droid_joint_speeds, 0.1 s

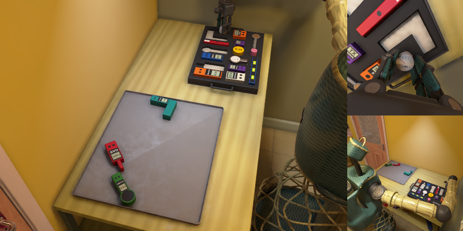R joints 111 78 63 90 94 83 -36, 680 -674 877, 0 0 -100, 72 -69 0, 41. Torso joints 579. Base. Camera 326 936 1899, 26 -63 -73, -93 -38 0

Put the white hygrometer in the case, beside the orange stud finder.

[-0.03, 0.01, -0.02, -0.02, 0.01, -0.05, -0.03, 0.67, 0.000, 0.000, 0.000, 0.00]
